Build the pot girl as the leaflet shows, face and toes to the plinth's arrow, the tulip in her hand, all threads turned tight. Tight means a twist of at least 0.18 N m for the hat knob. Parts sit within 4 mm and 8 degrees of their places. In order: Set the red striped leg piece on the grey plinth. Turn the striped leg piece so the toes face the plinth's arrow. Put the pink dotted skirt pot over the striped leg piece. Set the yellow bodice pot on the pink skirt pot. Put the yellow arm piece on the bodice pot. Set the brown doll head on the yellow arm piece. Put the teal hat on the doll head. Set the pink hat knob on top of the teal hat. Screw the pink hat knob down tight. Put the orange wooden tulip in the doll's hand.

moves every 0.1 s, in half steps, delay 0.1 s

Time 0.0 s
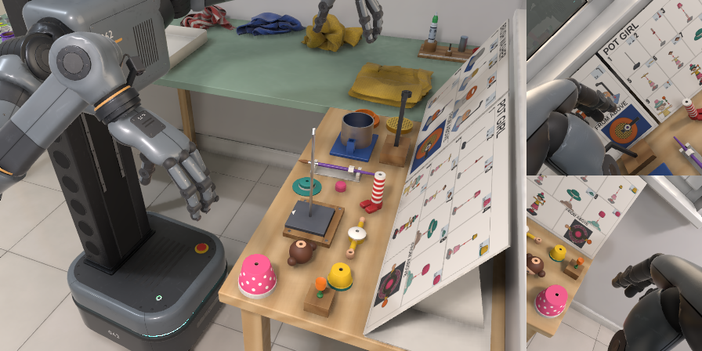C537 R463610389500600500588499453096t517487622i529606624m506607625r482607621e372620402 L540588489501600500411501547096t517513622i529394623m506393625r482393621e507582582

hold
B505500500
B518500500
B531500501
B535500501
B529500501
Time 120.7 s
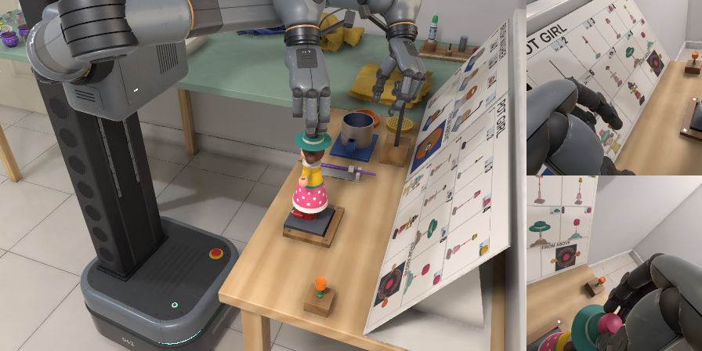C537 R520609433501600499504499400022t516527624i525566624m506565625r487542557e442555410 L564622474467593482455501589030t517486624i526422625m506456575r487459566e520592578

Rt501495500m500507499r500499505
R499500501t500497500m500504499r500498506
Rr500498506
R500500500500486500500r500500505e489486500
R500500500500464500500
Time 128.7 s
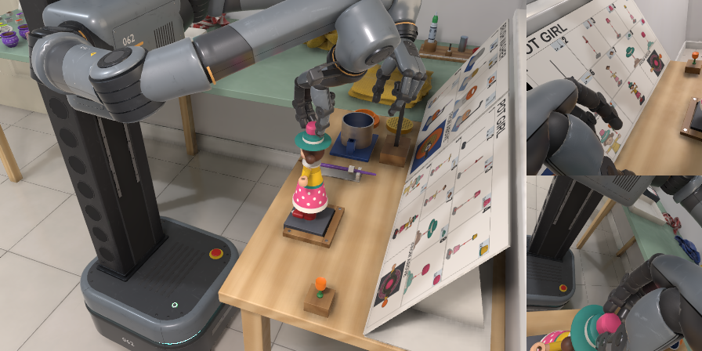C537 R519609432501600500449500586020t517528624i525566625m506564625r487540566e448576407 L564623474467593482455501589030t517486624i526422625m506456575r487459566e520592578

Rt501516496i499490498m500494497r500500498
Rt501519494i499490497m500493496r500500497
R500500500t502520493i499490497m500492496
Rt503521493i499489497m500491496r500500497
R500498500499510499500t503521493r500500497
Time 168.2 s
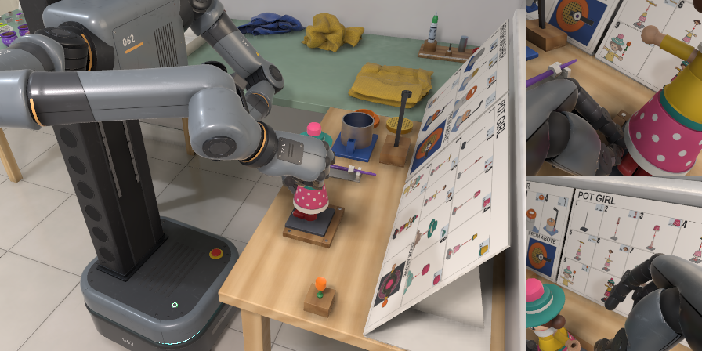C537 R514615407511582556598500482020t517521624i526571624m506544575r487540567e395571390 L518662442527564428409491459000t514455621i524447626m506456575r487460567e496646552

L498502491500498500500
Lt502504502
L499502493499498501500t502498498i499513495m500500499r500500499
L499502493t504488493i498524488m500500497r500500497
L499502493500498500500t505479488i497532481
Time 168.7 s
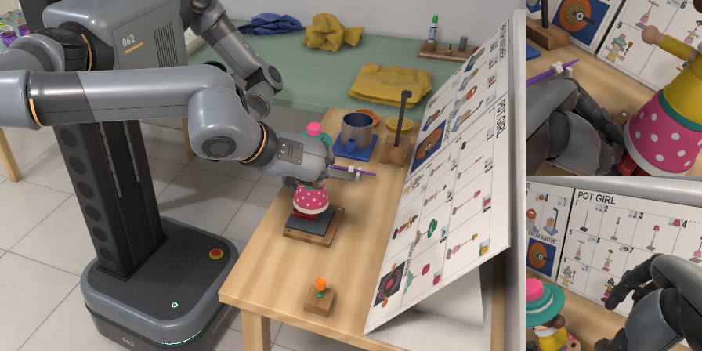C537 R514616407511582556598500482020t517521624i526571624m506544575r487540567e395571390 L518662441528564428410491457000t514453620i524450625m506456574r487460566e495647551

Lt505483491i498526485m500500497r500500497
L500502497500498500500i498521487m500500497r500500497
L496502496500498500500t506492497i499514492m500500497r500500497
Lt505496499i499509495m500500497r500500497
L494502497500498500500t505501501i500504498m500500497r500499498
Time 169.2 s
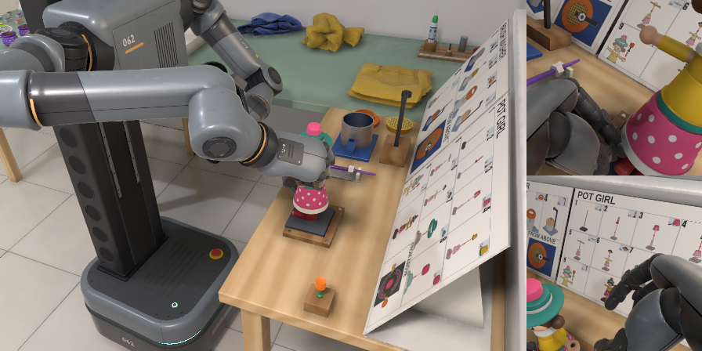C537 R514616407511582556598500481020t517521624i526571624m506544575r487540567e395571390 L519662441530564429411491455000t513450618i523457622m506455570r487460561e495647550

Lt504505503i500500501e486510494
Lt505504503m500501501r500499501
L500502497501498501500t504507503i500497501e482512495
Lt504503502i500501500r500500502
L497504497500498500500t505501502i500503499m500500501
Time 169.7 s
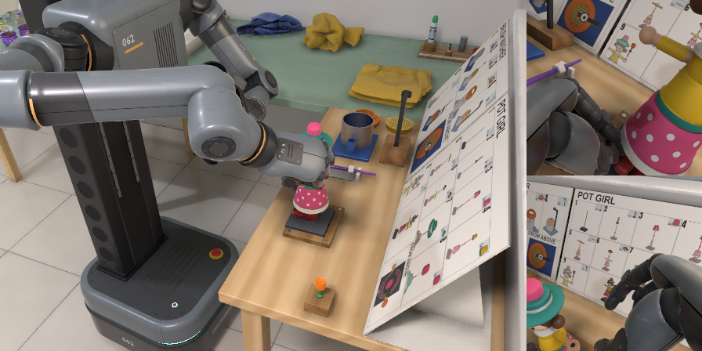C537 R514615407511582556598500481020t517521624i526571624m506544575r487540567e395571390 L518662441531564430412491453000t512452620i523455623m506456569r487459561e492649549

Lt505500501i500504498
L500504497500498500500t505502502i500501499
Lt505503502i500499500m500500501r500500501
L500504497500498500500t505496500i499508497
Lt505495499i499509496m500500499r500500499
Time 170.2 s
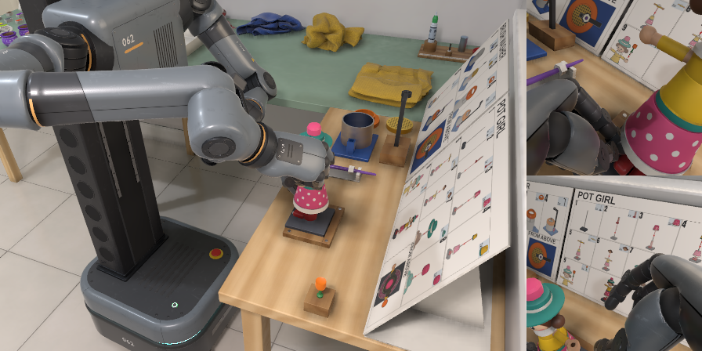C537 R514616407511582556598500482020t517521624i526571624m506544575r487540567e395571390 L518662441532564430413491452000t513451620i523454623m506456570r487459562e491649549

Lt505494498i499510495
Lt504508503i500495502m500500501r500500501
Lt506492497i499511495m500501501r500500501
L501504499t506493498i499510495m500501500r500499500
L507504507t504507503i500497501r500500499
L512506516i500495502m500500501r500500501
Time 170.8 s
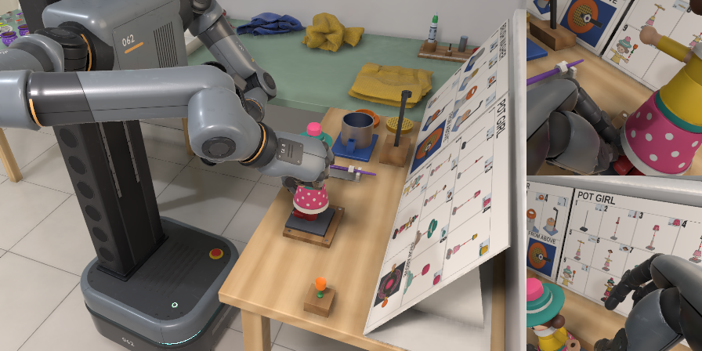C537 R514616407511582556598500482020t517521624i526571624m506544575r487540567e395571390 L518662441532564430413491452000t512451620i523455623m506456570r487459562e491649548

L515508522t504508502i500492502r500501502
L515508525t504512502i501488502m500500503r500501503
L509508516t503515502i501484502m500500504r500501504
Lt503515503i501482503
L503506503t503512502
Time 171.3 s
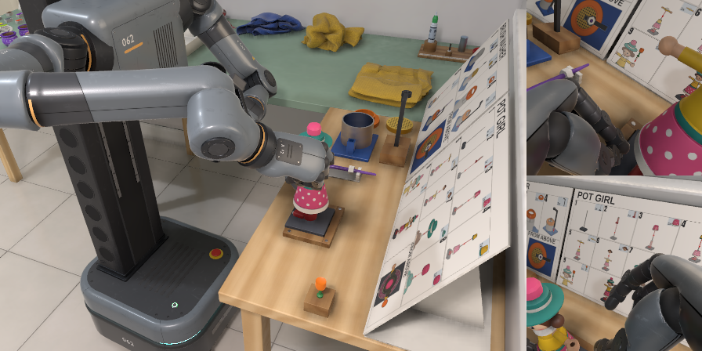C537 R514616407511582556598500481020t517521624i526571624m506544575r487540567e395571390 L521663445532564430413491452000t516462622i524445626m506456574r487460566e491650553

L500502500t501508501i501496499
hold
Lt499504501
hold
hold
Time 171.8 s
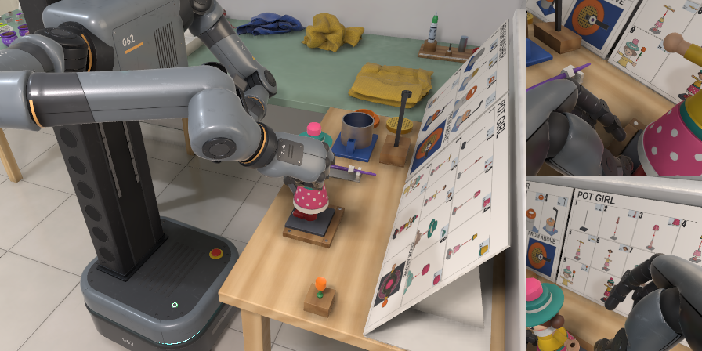C537 R514616406511582556598500482020t517521624i526571624m506544575r487540567e395571390 L521663445532564430413491452008t518472624i525438625m506456575r487460567e491650553

hold
L497500497t499500500
L497500494
L497500494t499500500
L497500494
L497500494t499501500
L497502494
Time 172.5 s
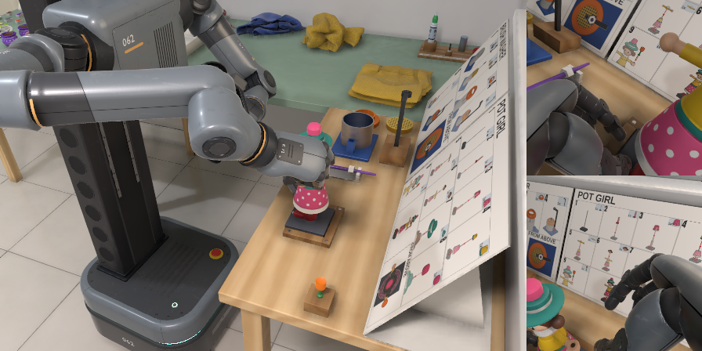C537 R514616407511582556598500482020t517521624i526571624m506544575r487540567e395571390 L520663444532564430413491452005t516468623i525438625m506456575r487460567e491650552

L498502491t500503500
L498502491
L498502491t500506501
hold
Lt501508502
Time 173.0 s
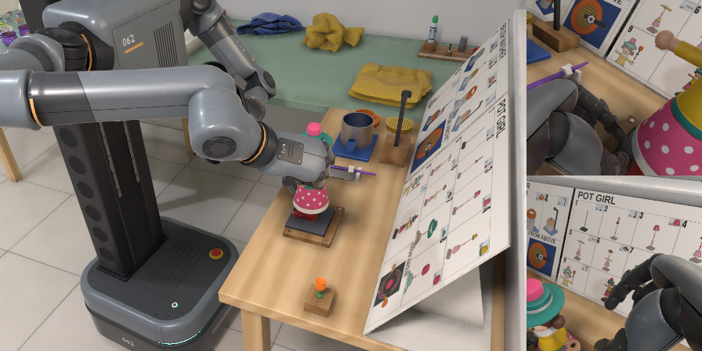C537 R514616407511582556598500482020t517521624i526571624m506544575r487540567e395571390 L520663444532564430413491452002t516465622i525438625m506456575r487460567e490650551

Lt501509502
Lt501510503
Lt501511503
L498502491t501511503
L495502488t501512502
L493502487
L494502484t501514502
L494502484t501515503
L492502483t501517503
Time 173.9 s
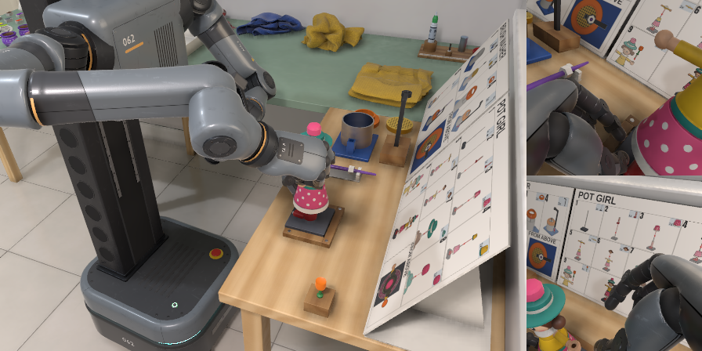C537 R514615407511582556598500482020t517521624i526571624m506544575r487540567e395571390 L520663443533564430413491451001t517464622i525438625m506456575r487460567e490650551

Lt501519503e503496486
L500500497500500500500t501521503
L500502497t501522504
Lt500521503
hold
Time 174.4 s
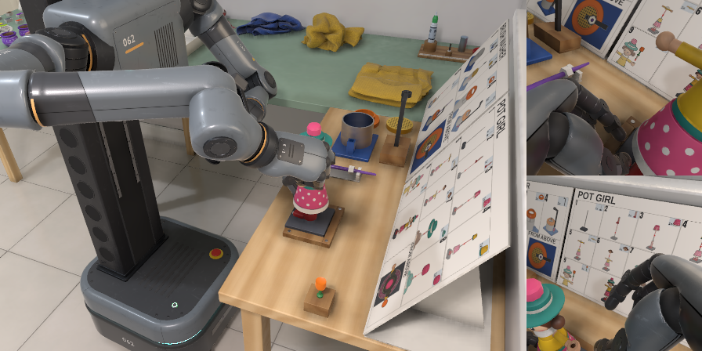C537 R514616407511582556598500482020t517521624i526571624m506544575r487540567e395571390 L520663444533564430413491451004t518467623i525438625m506456575r487460567e491650551

Lt499520503
hold
Lt499520502
Rt500499500i500502501m500500501 Lt498521502
Rt500491501i501512502m500502513
Rt500479501i502520502m500512534 Lt498521502
Rt500471499i503528499m500542546
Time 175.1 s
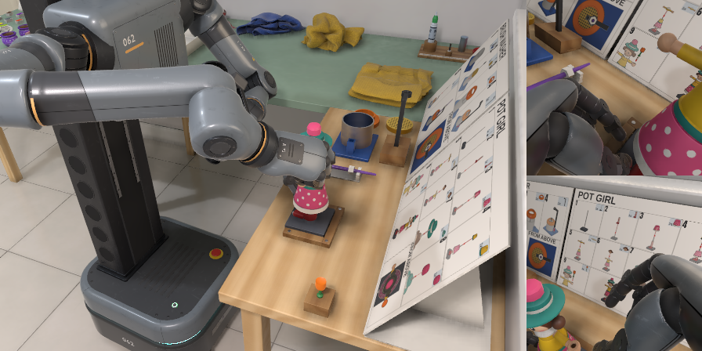C537 R514616407511582556598500482029t517516625i526579626m506544584r487540567e395571390 L520663444533564430413491451005t518468624i525438625m506456575r487460567e491650551

Rt500475497m500555534 Lt498522502
Ri501513497m500548514 Lt497522502
Rm500527501
Lt497522501
Ri500499500m500501499 Lt497522501
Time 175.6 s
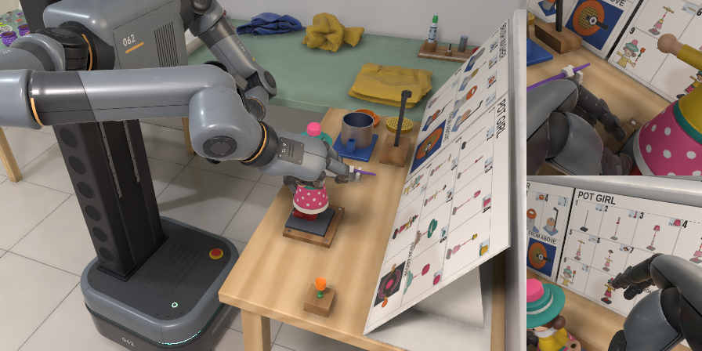C537 R514616407511582556598500482096t516488622i529605624m506605625r487540567e395571390 L520662444533564430414491451005t517468624i525438625m506456575r487460567e491650551

R500498503496504501500t500505502i499493501m500493500
R501492516489510502500t500511502i499489501m500488500 L492502488t497523502
R504482534479520506500i499487500m500488500
R509474551468530510500t500511500i499489500m500488500 Lt497523502
R513468564461536514500t500510500i499489500m500488500 L492504488
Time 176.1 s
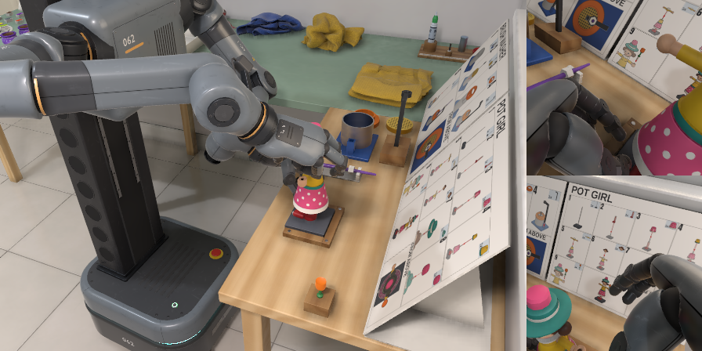C537 R515613412513589544596501471078t517498624i528591625m506593625r487540567e395569390 L520662444533564430414491450006t517469623i525438625m506456575r487460567e491650551

R514466571460540518500t500510500i499488500m500488500
R517466569461542520500t500511500i499489500m500488500
R517468563464540523500t500510500i499490500m500489500
R513472550469532520500t500509500i500495500m500495500
R509482533481522515500t500505500i500499500 Lt497523502
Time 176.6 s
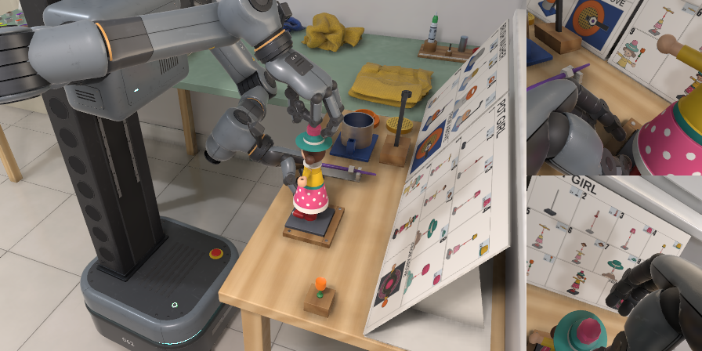C537 R519604429506600507578500438044t517514624i526574625m506575625r487540567e414562394 L521662444533563430414491450006t517469623i525438625m506456575r487460567e491650551

R502492517490512509500i500497499m500497499r500500499
Ri500498500m500498500r500500501 L491504487501504501500
R499500496i500499500m500499500r500500501
R499500496t500506499i500498500m500499500r500500499
Rt500503500i500499500r500500499
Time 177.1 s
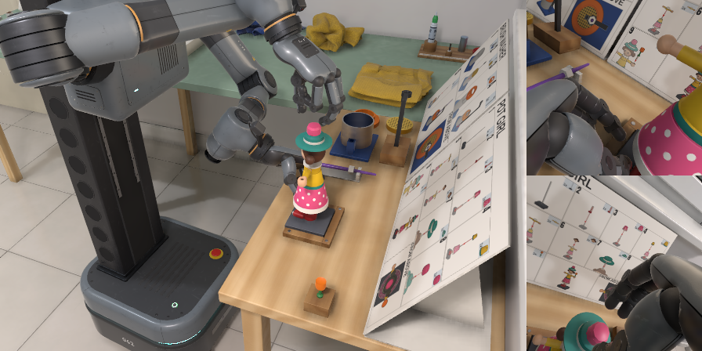C537 R520602433500600500573499432038t517518624i526572625m506573624r487540567e425558398 L521662444533564430413491451006t517469624i525438625m506456575r487460567e491650551

Rt500503500i500499500m500498500 Lt497523501
Ri500501500m500500501r500500501
R499502496m500501500
Rm500501500
hold
Lt497522501
hold
R497504497 L491504490t497522502
R497518497e500500500 L492502491
R497532497t500504500i500497500m500497500e500504497 L493502493
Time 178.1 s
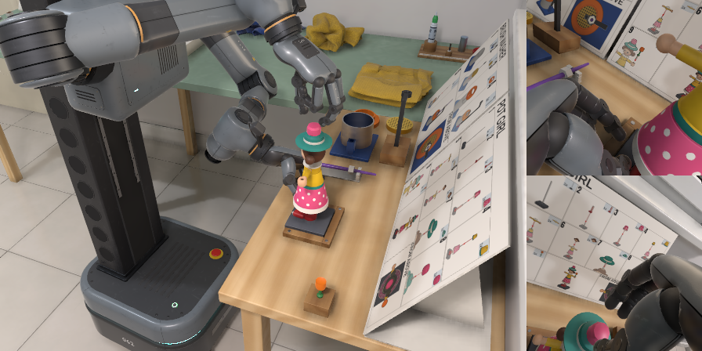C537 R520603433500600500573500432034t517521624i526572625m506572625r487540567e425559398 L521663444532564430413491451006t517470623i525438625m506456575r487460567e491650552

R497532497t500506500i500496500m500495500 L495504494t497521502
R497526497i500496500m500495500 L493504495
R499514499t500505500i500496500m500495500 L493502495t497519501
Rt500499500i500496500m500495500 L493502495
Rt500499500i500496500m500495500 L493502495500500500500t496517501
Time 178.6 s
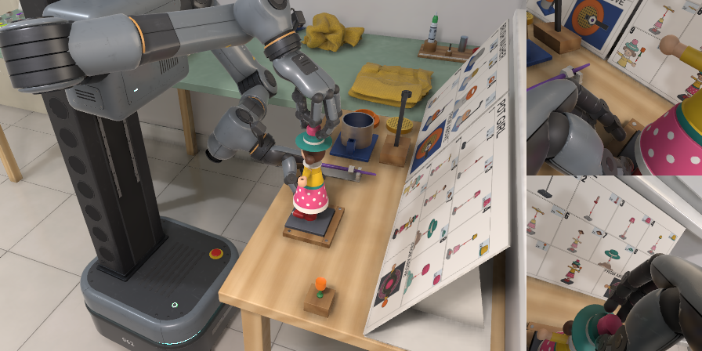C537 R520610433500600500573500432024t517527624i525567625m506567625r487540567e425560397 L521663445532564430413491451009t517472624i525438625m506456575r487460567e491649552

Ri500495500m500495500 Lt496515501
Ri500495500m500499500 L493502493
Rt500502500i500499500m500499500 Lt497513501
Rt502519495i500494498m500492497r500500498
R497500500500498500500t503531489i499488495m500486493r500500497 Lt497512501
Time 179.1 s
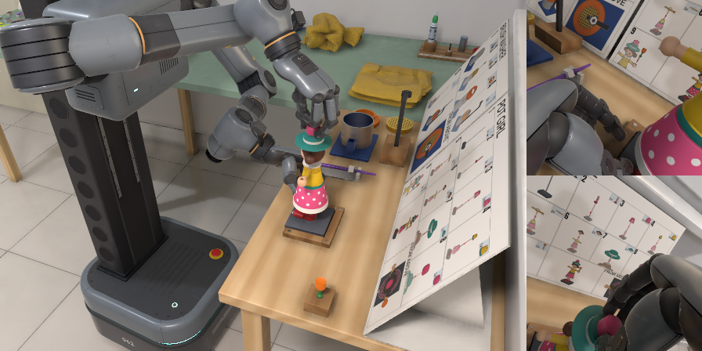C537 R520610432500600500573500432020t517526624i525563625m506562625r487540567e425560397 L521663445533564430413491451010t517473624i525438625m506456575r487460567e491649552

R497500500500492500500i499486495m500486493 L494502497t497511501
R499500499500484500500t503529489i499485495m500484493r500500497 L497502500t497510501
R497498500500476500500m500484493r500500497 L499502501t497509501
R497498500500468500500t503530488i499484494r500500497 L499502501t498508501
R499498499501466499500t503534485i499482493m500483491r500500497 Lt499505501
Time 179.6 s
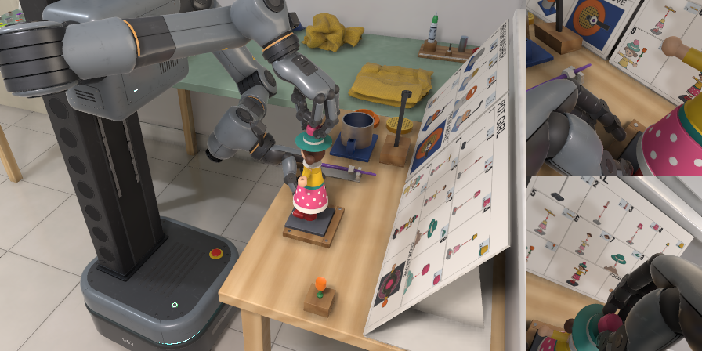C537 R520610433500600499581499441016t517529623i525562625m506561625r487540562e423561396 L521663445532564430413491451011t516475624i525438625m506456575r487460567e491650553

R497498497501466499500t503537483i498480492m500481490r500500497 L499500499t499504501
R499498499500466500500t502538482 Lt499502500
R500498500500464500500i498479491r500501498 Lt499501500
R499498499500464500500r500501498e480500496 Lt499500500
R499498499500466500500 Lt500499500
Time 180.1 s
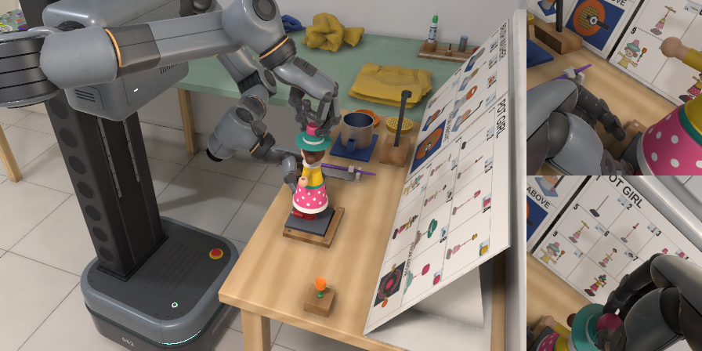C537 R519610433501600499595499470015t520530623i525562625m506560624r487541558e416563394 L521663445532564430413491451012t515475625i525438625m506456575r487460567e491650553

R499498499501466501500 Lt500498500
R499498499501466501500t501537482r500501499
R499498499501474499500 Lt501497499
R499498499501482499500 Lt501496499
R499498499500490500500 Lt501496499
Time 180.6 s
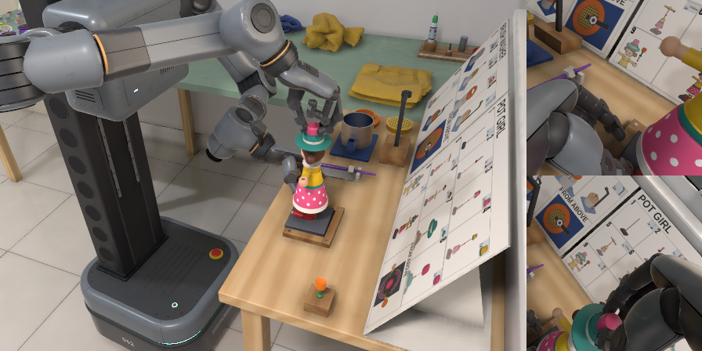C537 R519610432501600500600499499015t520530623i525562625m506560624r486542556e412564393 L521663445532564430413490451010t516473625i525438625m506456575r487460567e491650553

Rt500537482 Lt500497499
hold
hold
hold
Rt499537482
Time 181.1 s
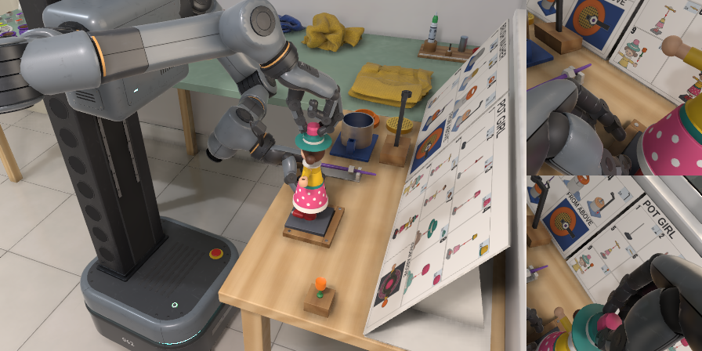C537 R519610432501600500600499503015t519530623i525563625m506560624r486542556e412564392 L521663445532564430413491451006t517469623i525438625m506456575r487460567e491650553

R499498501
hold
hold
R499498501501478501500
R499498501500456503500
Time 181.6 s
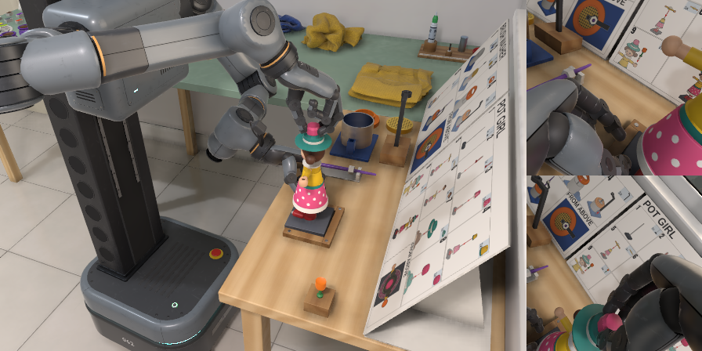C537 R519610433501600500600499505015t518530623i525562624m506560624r486542556e412564392 L521663445532564430413491451006t517469623i525438625m506456575r487460567e491650553

R499498499499434501500
R499498499500416500500e520510501
R499498499500406500500
R500498500501404501500
R501498499501402501500 Lt500501501
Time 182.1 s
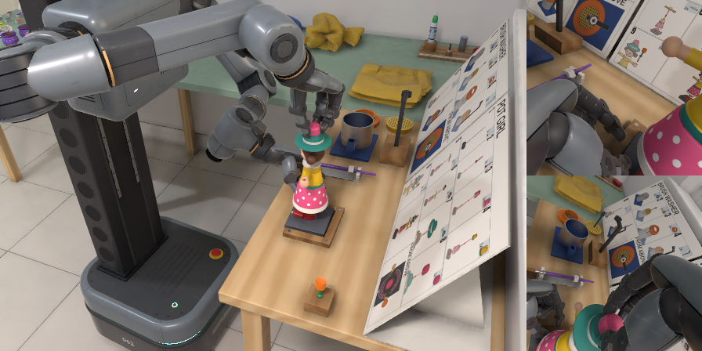C537 R519610432501600499572500570015t515530623i525562624m506561625r486542556e416567392 L521663445532564430413491451006t517469623i525438625m506456575r487460567e491650553

R501496499501402501500e581528523
R499496499499402501500
R500498500499404501500
R500498500499422501500e575506543
R500496500499442501500
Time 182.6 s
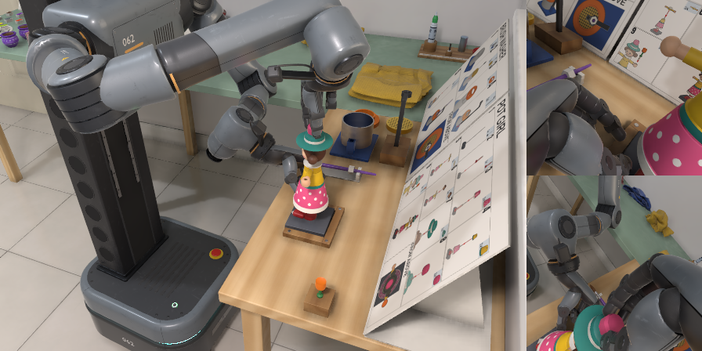C537 R519610432501600501490499600015t513530623i525561624m506562625r486542556e437575399 L521663445532564430413491451006t517469624i525438625m506456575r487460567e491650553

R499496499499468501500
Rt507537483m500479489
hold
Lt500501499
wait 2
L499500499
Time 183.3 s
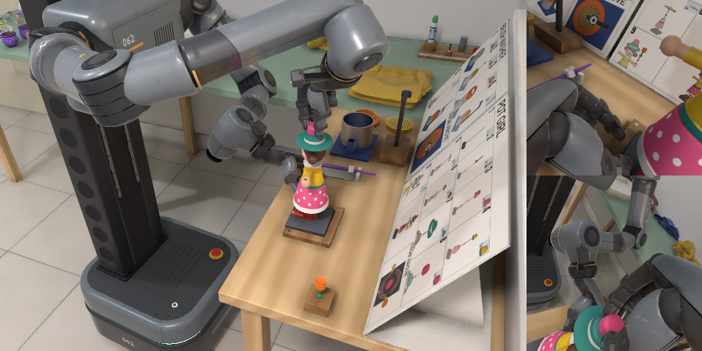C537 R519610432500600501471500596015t513530623i525561624m506562625r486542556e444575404 L521663445532564430413491451007t517470623i525438625m506456575r487460567e491650553

L497498497t500499500
Rt508537483 L496498496t500499501
L496500496
L497500497
L497498497
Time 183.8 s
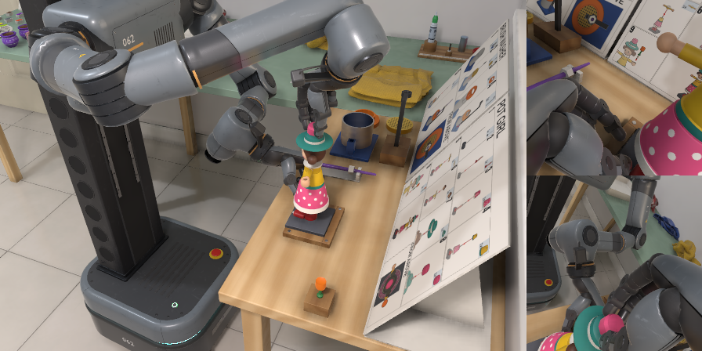C537 R519610432500600501471500596015t514530623i525561624m506562625r486542556e444575404 L520663444532564430413491451006t517469624i525438625m506456575r487460567e491650552

hold
L499500499t500501500
Lt500502500
Rt508537483m500479489
hold
L499500499t499503500
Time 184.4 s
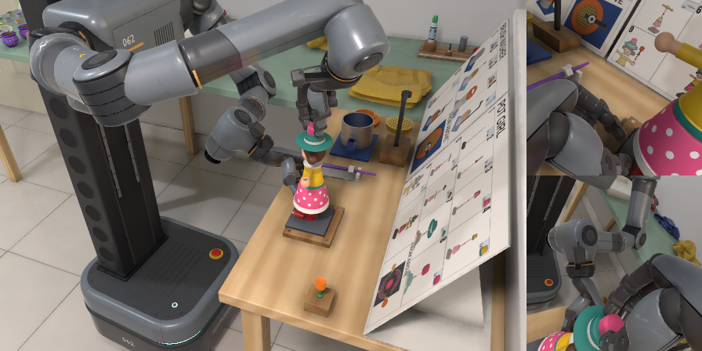C537 R519610432500600500471500596015t515530623i525561624m506562625r486542556e444575404 L520663444532564430413491451005t517468623i525438625m506456575r487460567e491650552

hold
L497498497
hold
L497500497t500504501
hold
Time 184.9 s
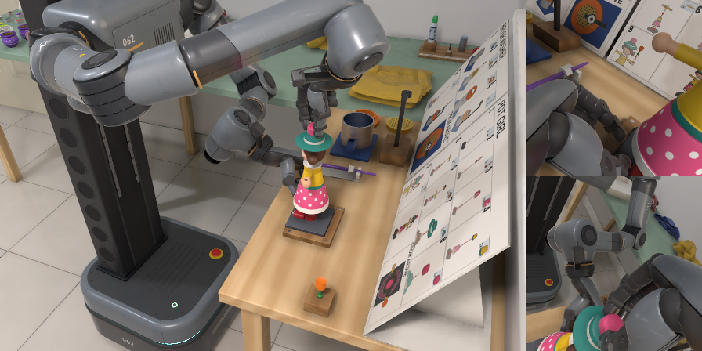C537 R519610432500600500471500596015t515530623i525561624m506562625r486542556e444575404 L520663444532564430413491451005t516468623i525438625m506456575r487460567e490650551

hold
R499496499500520500500t508538482
R499496499499546501500
R499496499499572501500e439486464
R499496499499592499500
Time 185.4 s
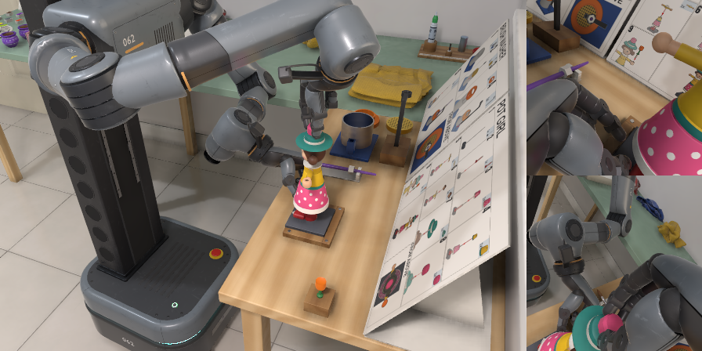C537 R519610432500600499502501600015t517530623i525562624m506561624r486542556e437574399 L520663444532564430413491451006t517469623i525438625m506456575r487460567e490650551

R499496499500600497500
R497496500501602499500e412468472 Lt500504501
R499496501500600500500
R499496501500598500500
R500496503500594497500
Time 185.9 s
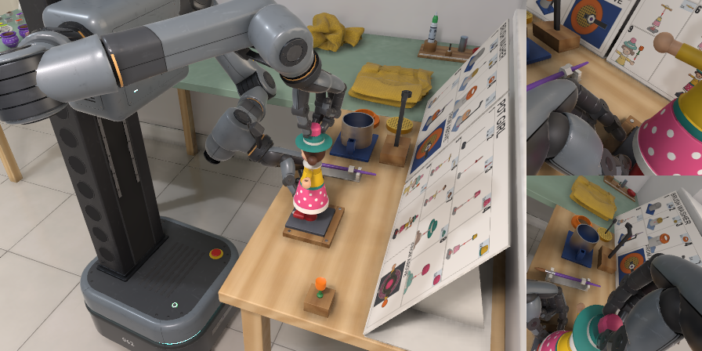C537 R519610432499600499576501564015t517530623i525561624m506561624r486542556e418568393 L520663444532564430413491451006t517469623i525438625m506456575r487460567e490650551

R500496503500592497500
R499496501499580499500
R500496500499562499500 Lt501504501
R500496500499538499500
R500494500500516500500e504490504
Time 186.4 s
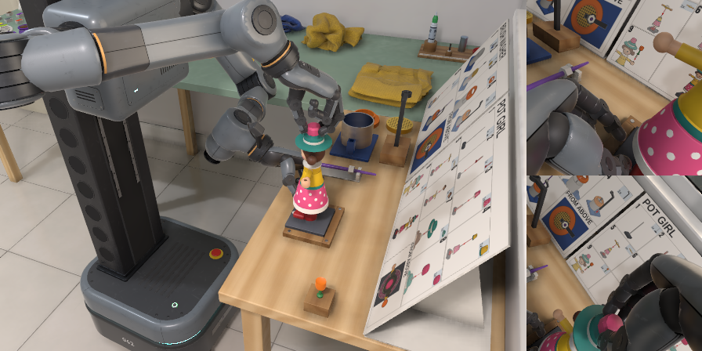C537 R520610432501600500600499499015t516530623i525561624m506561624r486542556e412563393 L520663444532564430413491451006t517469624i525438625m506456575r487460567e490650551

hold
hold
R499496499500506500500 L501498504
R497496500500512500500 L505496512
R499496501499518501500 L506492516
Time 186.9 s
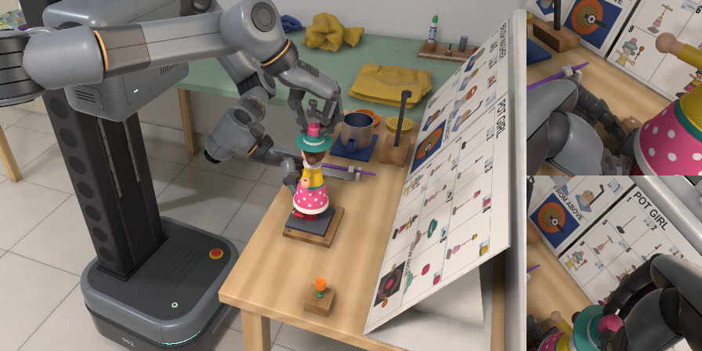C537 R520610432501600500600499493015t516530623i525561624m506561624r486542556e413562393 L520663444532564430413491451008t517471624i525438625m506456575r487460567e490650552

R499496501499522501500 L508490517t500499500
R499496501500524500500 L508488517t499497499
R500496500500524500500 L505486514
R500496500500526500500 L502490509
R499496501500526500500
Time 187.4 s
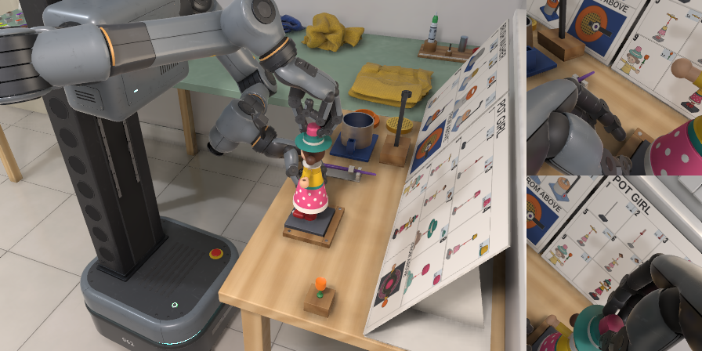C537 R520610432501600500596500473015t514530623i525561624m506562625r486542556e415562394 L522660448532564430413491451006t517470623i525438625m506456575r487460567e491650555

R499496501499518501500
R499496501499512501500
R500496500500510500500
R500496500500508500500t511538482
R499496499500508500500
